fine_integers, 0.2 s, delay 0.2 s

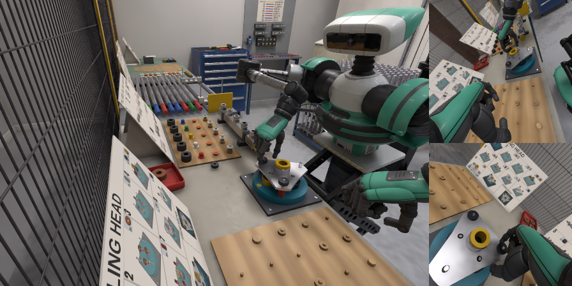R 432 56 82, 0 1 -100, 96 27 0, 31, tips 15 17 125, 15 83 126, 6 44 74, -10 40 66, -21 39 59. L 417 392 143, -1 0 -100, -49 87 1, 24, tips 17 -20 107, 17 -74 108, 7 -43 74, -10 -40 66, -21 -39 59. Base. Camera 807 591 480, -29 -83 -48, -95 32 1
43168,5619,8243,-18982,-24980,-70,3088,1527,1739,12479,1527,8276,12591,650,4376,7417,-983,4034,6598,-2135,3929,5949,41705,39176,14294,8013,-30282,-54,2375,1665,-1980,10665,1653,-7369,10778,654,-4341,7391,-982,-4045,6586,-2088,-3924,5931,0,0,0

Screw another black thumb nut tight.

43155,5051,8192,-19103,-24916,-8,1608,1534,1753,12479,1347,6948,12448,573,4369,7371,-991,4029,6556,-2114,3931,5956,41656,39105,14346,8027,-30297,-65,2348,1643,-2023,10663,1651,-7372,10773,655,-4345,7360,-987,-4042,6506,-2062,-3935,5930,-21,4,1
